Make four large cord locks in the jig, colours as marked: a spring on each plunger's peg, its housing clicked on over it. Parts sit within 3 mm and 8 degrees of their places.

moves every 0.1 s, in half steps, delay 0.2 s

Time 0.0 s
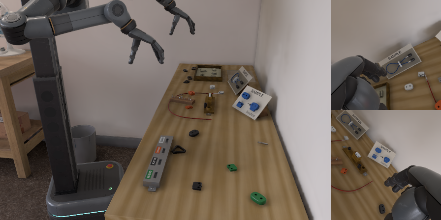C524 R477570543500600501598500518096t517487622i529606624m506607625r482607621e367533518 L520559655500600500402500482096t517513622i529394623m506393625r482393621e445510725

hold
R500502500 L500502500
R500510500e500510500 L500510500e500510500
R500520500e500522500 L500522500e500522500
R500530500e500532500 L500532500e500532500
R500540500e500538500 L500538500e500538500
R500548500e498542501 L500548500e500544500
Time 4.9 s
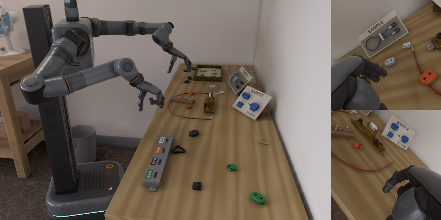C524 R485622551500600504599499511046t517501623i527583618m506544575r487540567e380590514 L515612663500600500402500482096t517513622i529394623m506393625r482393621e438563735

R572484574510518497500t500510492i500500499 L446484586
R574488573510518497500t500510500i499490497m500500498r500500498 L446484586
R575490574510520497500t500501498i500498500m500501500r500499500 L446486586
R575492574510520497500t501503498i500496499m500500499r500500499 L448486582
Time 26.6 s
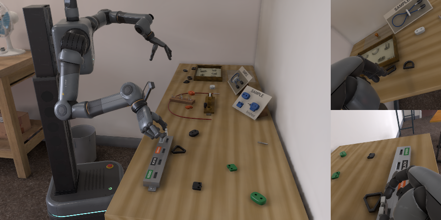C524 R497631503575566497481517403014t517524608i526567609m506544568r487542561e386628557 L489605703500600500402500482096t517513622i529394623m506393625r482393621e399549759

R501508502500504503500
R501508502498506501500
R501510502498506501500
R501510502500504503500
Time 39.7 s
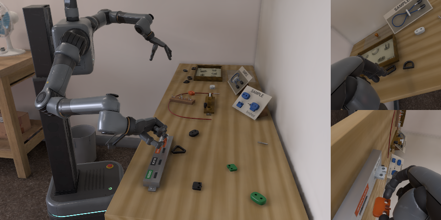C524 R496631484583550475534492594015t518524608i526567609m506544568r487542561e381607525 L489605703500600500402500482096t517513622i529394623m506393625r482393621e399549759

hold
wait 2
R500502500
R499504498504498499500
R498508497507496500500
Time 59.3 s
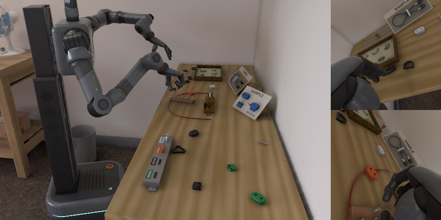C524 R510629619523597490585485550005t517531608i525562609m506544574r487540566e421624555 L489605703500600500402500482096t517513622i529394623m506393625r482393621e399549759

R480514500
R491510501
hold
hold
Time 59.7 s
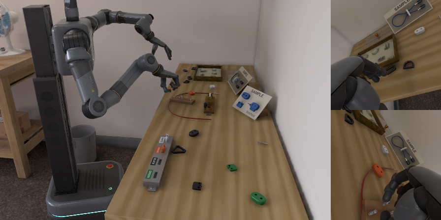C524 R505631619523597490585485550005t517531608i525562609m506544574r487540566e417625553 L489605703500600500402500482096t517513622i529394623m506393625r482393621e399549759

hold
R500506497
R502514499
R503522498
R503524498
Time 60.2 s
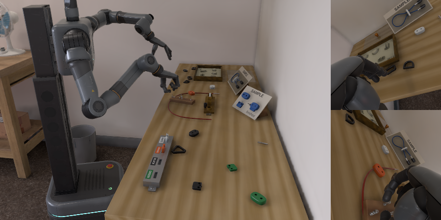C524 R505632619523597490585485550005t517531608i525562609m506544574r487540566e416625553 L489605703500600500402500482096t517513622i529394623m506393625r482393621e399549759

R503520498
R503516498
R502512499
R500506500
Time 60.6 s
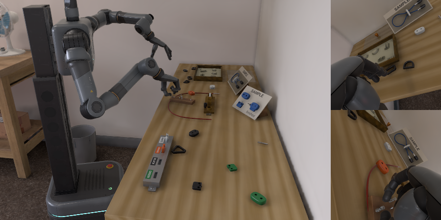C524 R506637618522597490585485550005t517531608i525562609m506544574r487540566e415625553 L489605703500600500402500482096t517513622i529394623m506393625r482393621e399549759

R500502500
hold
Rt500505500i499495500
hold
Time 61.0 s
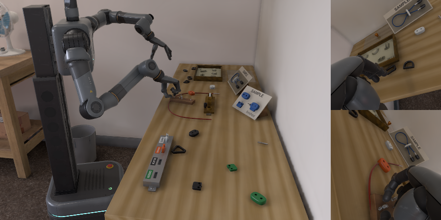C524 R506638618523597490585485550005t517531608i525562609m506544574r487540566e414625553 L489605703500600500402500482096t517513622i529394623m506393625r482393621e399549759

Rt500505500i500494500
Rt500503500i499494500
Rt500503500i500494500
Rt500500499i500499500
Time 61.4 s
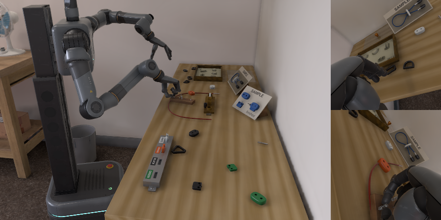C524 R506638618523597490585485550000t517536608i525555610m506544574r487540566e414625553 L489605703500600500402500482096t517513622i529394623m506393625r482393621e399549759

Rt501501499i500498498m500500499
Rm500500497r500500498
Rt501503499i500497498r500500497
Rm500500497
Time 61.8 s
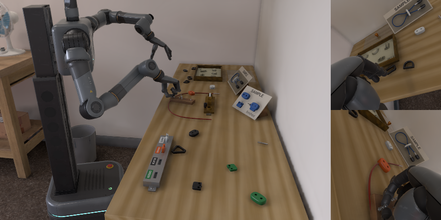C524 R506638618523597490585485550000t517536608i524553609m506544573r487540566e414625553 L489605703500600500402500482096t517513622i529394623m506393625r482393621e399549759

Rt500502499m500500497r500500497
Rr500501498
hold
R499494498
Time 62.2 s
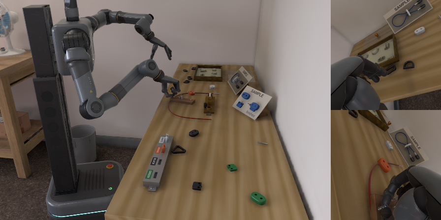C524 R506638618523597490585485550000t517536607i524553609m506544570r487541562e414625553 L489605703500600500402500482096t517513622i529394623m506393625r482393621e399549759

R499486496
R500472486
R498458470498502501500
R496450449498506501500
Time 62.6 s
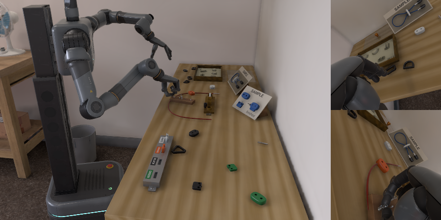C524 R506635617523597490585485550000t517536607i524553609m506544569r487541562e415625552 L489605703500600500402500482096t517513622i529394623m506393625r482393621e399549759

R494448426500510500500
R492452410500512500500
R491458401500512500500
R492466395498512501500
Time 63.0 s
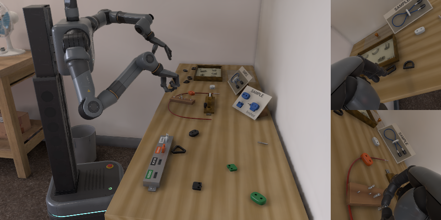C524 R505624602522597489589485544000t517536607i524553609m506544569r487541562e413623546 L489605703500600500402500482096t517513622i529394623m506393625r482393621e399549759

R493474394498512501500
R492482393500512500500
R491488391500514500500
R491492391498514501500
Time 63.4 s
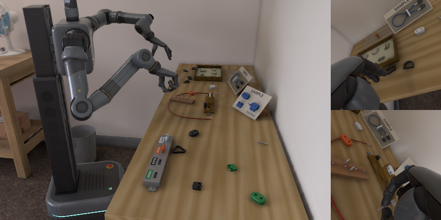C524 R503618578520597487592486536000t517536607i524553609m506544569r487541562e404620539 L489605703500600500402500482096t517513622i529394623m506393625r482393621e399549759

R491496391498512501500
R491498391497512500500
R491500388499514498500e469496495
R491500388500514500500e475496496
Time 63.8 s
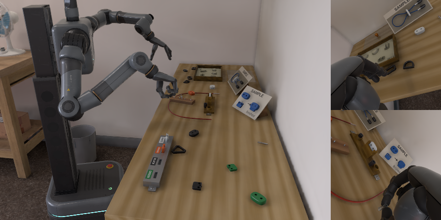C524 R501617554519597484595486527000t517536607i524553609m506544569r487541562e395618535 L489605703500600500402500482096t517513622i529394623m506393625r482393621e399549759

R491502391500514500500
R491504391498514501500
R491506391498514501500
R491508391499512498500
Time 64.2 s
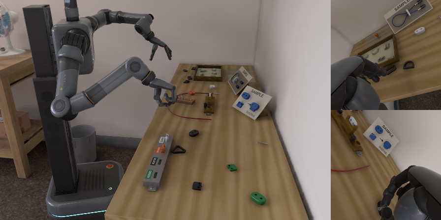C524 R499618529517597483598486517000t517536607i524553609m506544569r487541562e390616534 L489605703500600500402500482096t517513622i529394623m506393625r482393621e399549759

R491514391499512498500
R492520393498514501500
R493526394498514501500
R493530401500512500500
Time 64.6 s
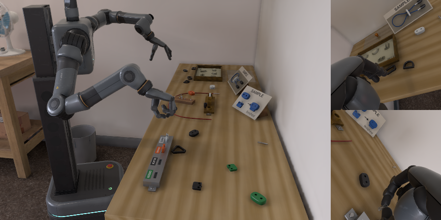C524 R498621505515597481599487507000t517536607i524553609m506544569r487541562e389614531 L489605703500600500402500482096t517513622i529394623m506393625r482393621e399549759

R492534410499510498500
R494530426499508498500
R496522449498506501500
R497512472498504501500
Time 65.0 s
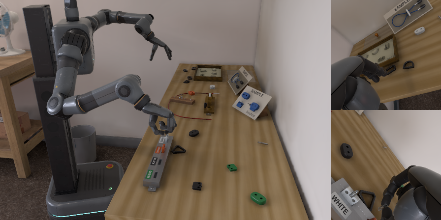C524 R496628485513597480599486500000t517536607i524553609m506544569r487541562e390612529 L489605703500600500402500482096t517513622i529394623m506393625r482393621e399549759

R500504490
hold
hold
hold
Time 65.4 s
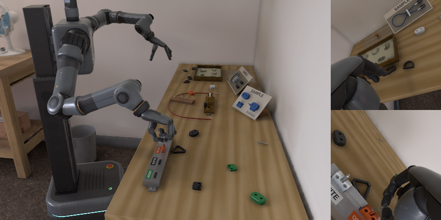C524 R496629482513597479599487498000t517536607i524553609m506544569r487541562e391612528 L489605703500600500402500482096t517513622i529394623m506393625r482393621e399549759

R500502500
R500504500
R498508501
R497510500
R497510500
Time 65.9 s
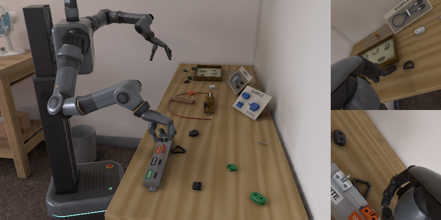C524 R496630482513597479599487498000t517536607i524553609m506544569r487541562e391612529 L489605703500600500402500482096t517513622i529394623m506393625r482393621e399549759

R498508501
R498504501499502498500
R500504500
R500504500500500500500
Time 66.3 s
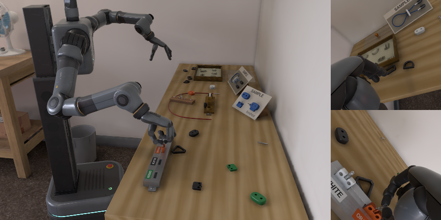C524 R495632482513597479599486498000t517536607i524553609m506544569r487541562e390613530 L489605703500600500402500482096t517513622i529394623m506393625r482393621e399549759

R500504500
R500506500
R500508500
R500498500
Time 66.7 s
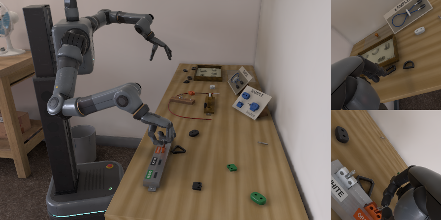C524 R495633482513597478599486498000t517537607i524553608m506544569r487541562e390613530 L489605703500600500402500482096t517513622i529394623m506393625r482393621e399549759

hold
hold
hold
hold
